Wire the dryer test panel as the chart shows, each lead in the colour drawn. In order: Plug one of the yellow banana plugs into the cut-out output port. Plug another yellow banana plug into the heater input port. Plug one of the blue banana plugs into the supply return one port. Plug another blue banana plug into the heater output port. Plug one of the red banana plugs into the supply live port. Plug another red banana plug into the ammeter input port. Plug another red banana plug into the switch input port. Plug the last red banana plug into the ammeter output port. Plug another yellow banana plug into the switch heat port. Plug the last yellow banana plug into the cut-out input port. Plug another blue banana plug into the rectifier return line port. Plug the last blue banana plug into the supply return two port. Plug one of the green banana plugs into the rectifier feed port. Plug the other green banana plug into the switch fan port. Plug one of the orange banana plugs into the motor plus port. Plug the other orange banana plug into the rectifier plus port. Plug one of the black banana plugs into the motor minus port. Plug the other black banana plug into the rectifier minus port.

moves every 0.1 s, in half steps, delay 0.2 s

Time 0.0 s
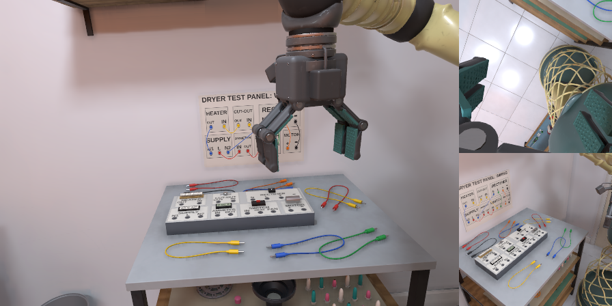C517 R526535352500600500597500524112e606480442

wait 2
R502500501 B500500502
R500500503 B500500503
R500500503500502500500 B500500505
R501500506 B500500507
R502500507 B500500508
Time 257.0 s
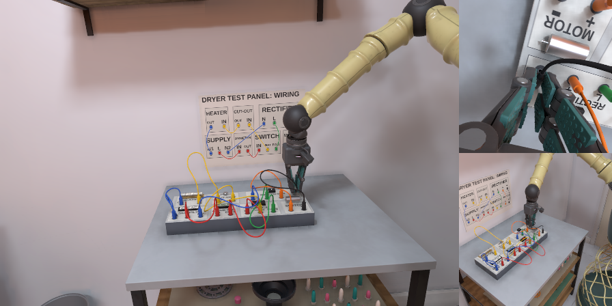C517 R548602480500600510400500498010e645476491

hold
hold
hold
R499500504
R499496504500500500515
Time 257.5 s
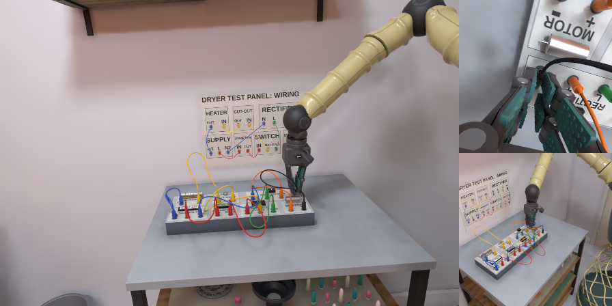C517 R548602480500600510400500498010e645476491

hold
R500496500
hold
R500498497502500501495
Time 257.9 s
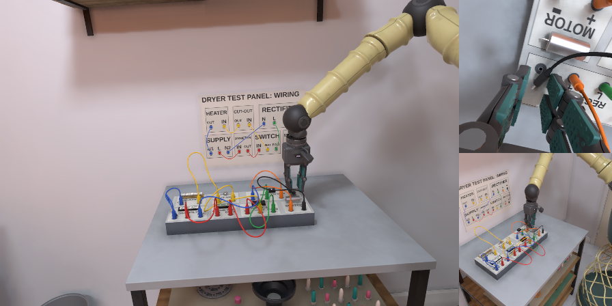C517 R548602481500600510400500498025e646475491

R500494497
R498490499500500500490
R498488499
R498490499
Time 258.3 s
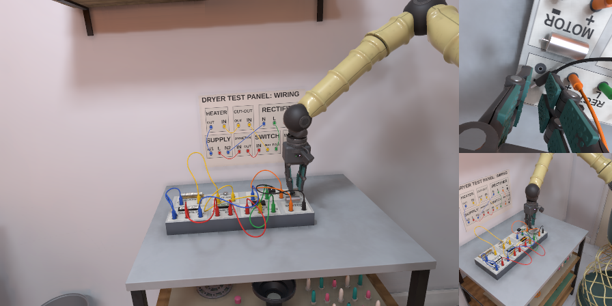C517 R548601480499599510400499498015e646475491

R500494497
hold
R500500500500500500493
R500500500
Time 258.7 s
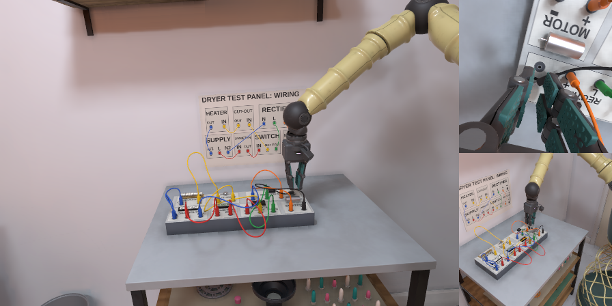C517 R548599480499599510400499498015e647474490

hold
hold
R498500499
R498506499
R500512500
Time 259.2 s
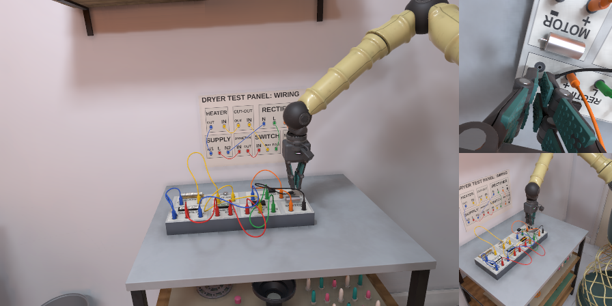C517 R548599480499599510400499498007e647474490

R500514500
R500512500
R500508500
hold
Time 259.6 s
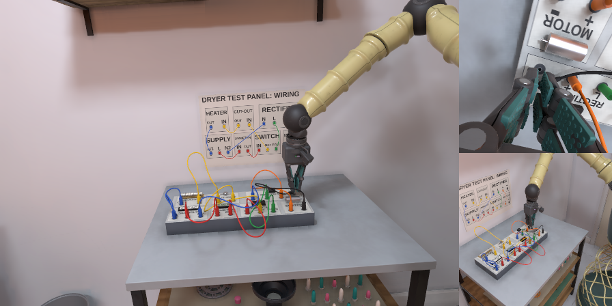C517 R548602480499599510400500498007e645475491

hold
hold
R498488499500506500500
R496478499503512500507
R494476501506520499500e491480485
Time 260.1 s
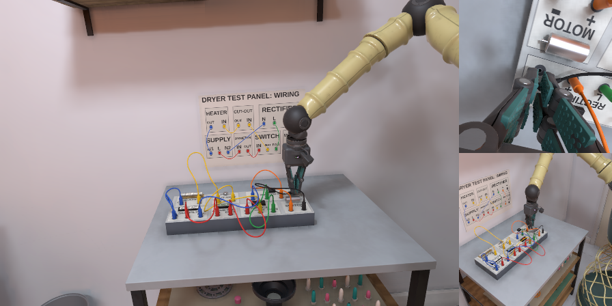C517 R548602480499599510400499499007e645475490

R493482499508528499510e481480482
R493488499508532499500
R493490499510534498506
R491488498508536496500
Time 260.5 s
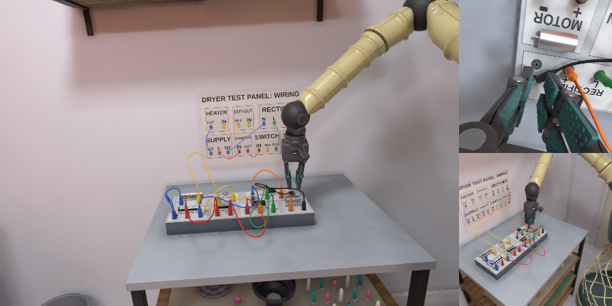C517 R547598480502599515401499516020e642470487

R490490497508536496506
R491492498508534496500e462482480
R493492499508532496500
R494492501505524497500
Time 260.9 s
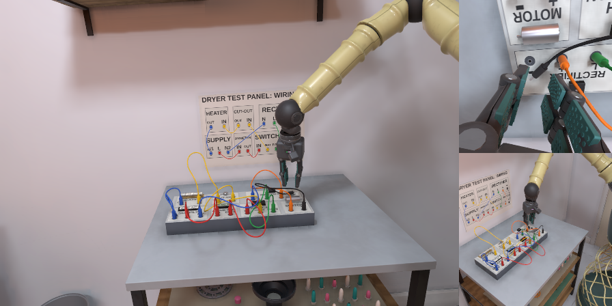C517 R545596480508598519409500541031e633465481

R496494499503516497500
R497496497501508498500
R498500499501502498505
hold
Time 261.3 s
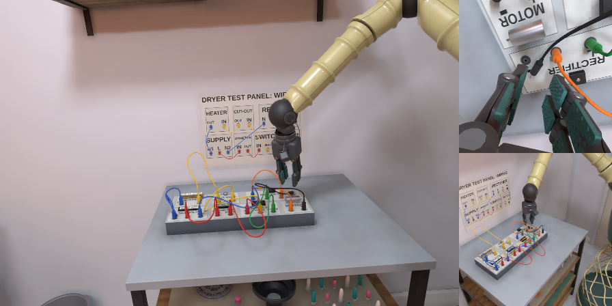C517 R544595480514597521417500556031e629463479

hold
R500498500500500500497
hold
hold
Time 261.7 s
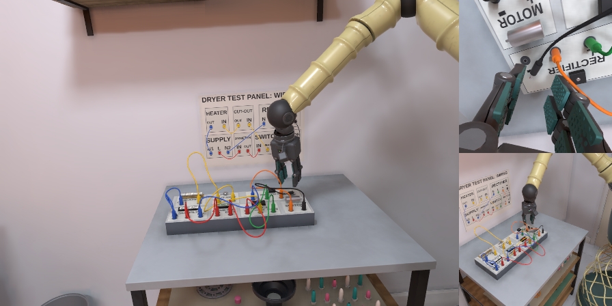C517 R544595480514597521417500556036e628463478

hold
R501506498503504500497
R501512498505508497490
R503520497508512494500
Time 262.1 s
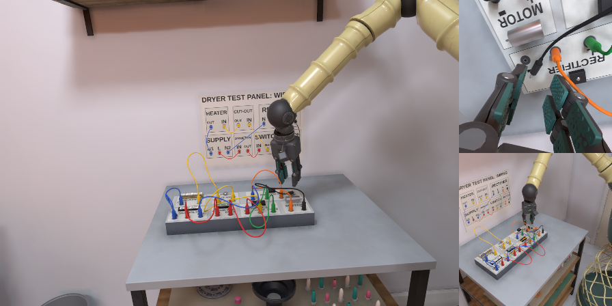C517 R544595480515597521417500556031e628462478

R504524495511516493497
R504526495508514494500e462506490
R501522498504508495500
R502520501
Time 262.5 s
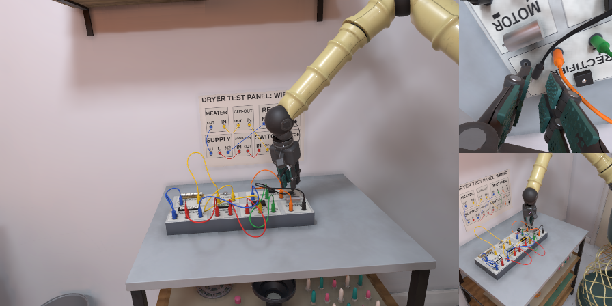C517 R545599479521594525423500564021e619463475

R501516498
R500508497
hold
R500500500502500501479
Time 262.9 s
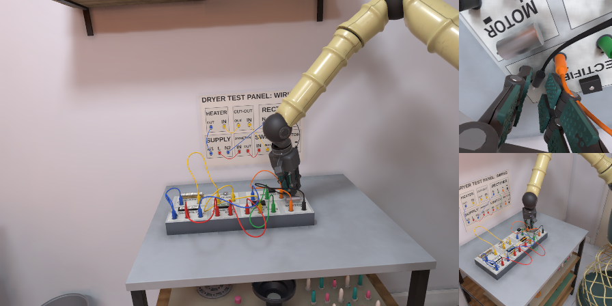C517 R545603479523594526425500566021e616464475

hold
R498500499500500500500
hold
hold
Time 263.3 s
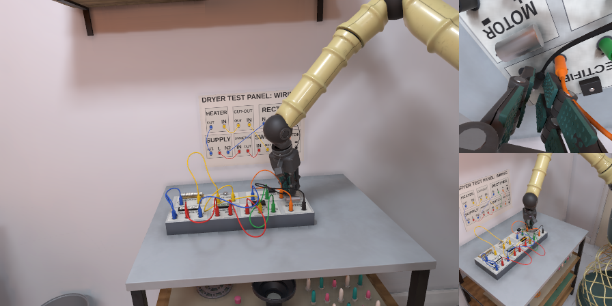C517 R545603479522594526425500566010e616464475

hold
R503486500493500505500
R504474501488500511500
R507466503479500519500e597512543
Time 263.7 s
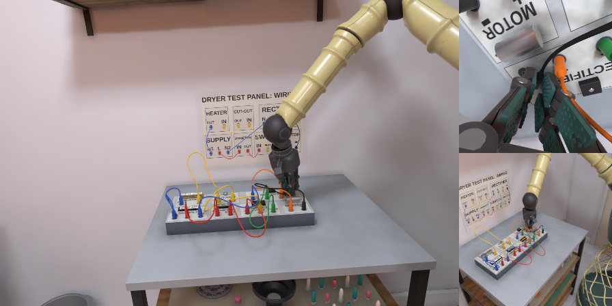C517 R545602479521595524425500566010e618464476

R509466505470500524500
R512472504465500531500
R513478500462500534500
R514486499461500532500
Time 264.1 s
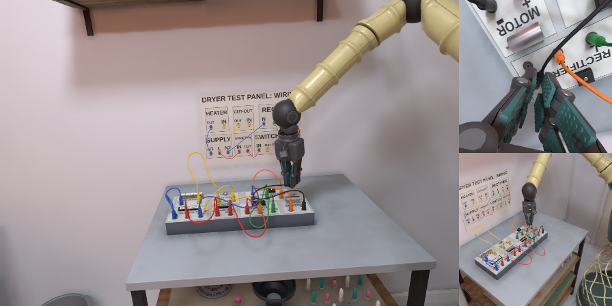C517 R547596480504600505425500566010e642469486

R513492500461500532500e630594556
R512500502466500529500e610594546
R510502500473500524500
R507504498480500518500
